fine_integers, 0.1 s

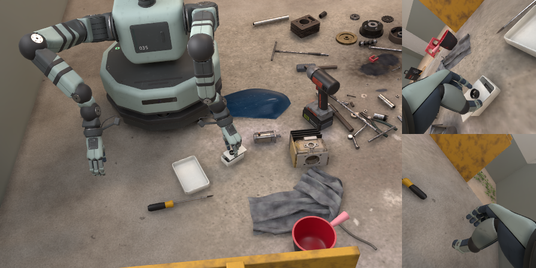R 543 -203 173, 6 0 -100, 100 0 6, 53, tips 13 6 104, 17 72 105, 3 72 105, -11 72 102. L 416 265 45, -1 1 -100, -86 -50 0, 19, tips 13 -19 105, 13 -64 106, 5 -38 54, -8 -36 48. Camera 1550 200 1323, -70 -3 -72, 5 99 -9
54264,-20303,17339,21913,21866,676,5279,1254,626,10403,1733,7163,10471,304,7167,10515,-1063,7208,10192,41649,26513,4547,-27216,15652,113,1932,1288,-1888,10474,1311,-6384,10552,523,-3775,5371,-842,-3564,4832

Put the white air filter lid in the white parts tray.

54265,-20299,17349,21911,21865,681,5279,1244,598,10403,1777,7121,10458,299,7184,10518,-1059,7213,10188,41625,26513,5445,-27226,15656,100,428,1349,-2693,10309,1372,-5605,10438,525,-3779,5360,-840,-3569,4822
